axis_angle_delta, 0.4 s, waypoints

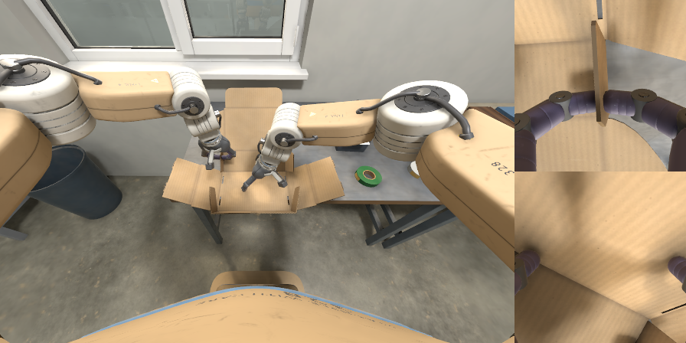R 469 -3 17, 24 20 -95, -65 76 -1, 105, tips 0 -58 145, 0 64 145. L 522 128 74, 33 -1 -94, 2 100 0, 0, tips 0 9 129, 0 -6 131. Base. Head 0 52. Camera 101 0 538, 61 0 -79, 0 -100 0

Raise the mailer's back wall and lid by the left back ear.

right position: -0.1 -0.1 -1.2; rotation: -0.98 0.21 -0.01 0.7; gripper: 3.6; thumb: 0.0 2.5 0.0; index: 0.0 -4.0 0.0
left position: -4.1 -0.2 -1.7; rotation: 0.00 1.00 -0.03 8.5; thumb: 0.0 -1.1 -0.8; index: 0.0 2.1 -1.6
base: 0.0 0.0 0.0
head: 0.0 -0.2
